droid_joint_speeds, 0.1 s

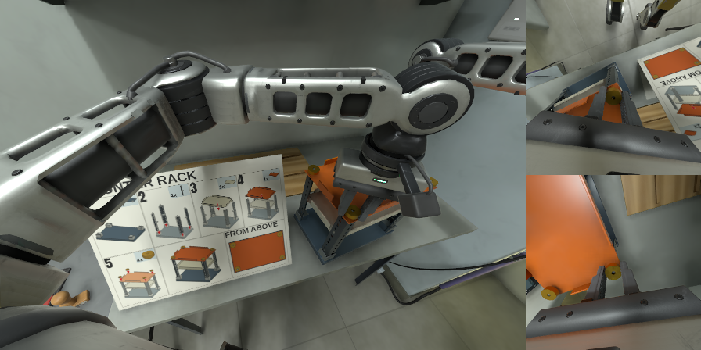R joints 106 25 -113 58 -69 85 93, 580 -208 227, 0 0 -100, 90 43 0, 25. L joints 95 -3 -85 90 95 -94 -92, 347 -102 227, 0 0 -100, 10 99 0, 25. Torso joints 471. Base. Camera 120 19 508, 70 17 -69, 23 -97 0

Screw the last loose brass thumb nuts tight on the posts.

[0.07, -0.03, -0.15, 0.00, 0.12, -0.06, 1.99, 0.79, 0.02, 0.00, 0.01, 0.00, 0.02, -0.01, -2.02, 0.79, -0.003, 0.000, 0.000, 0.00]
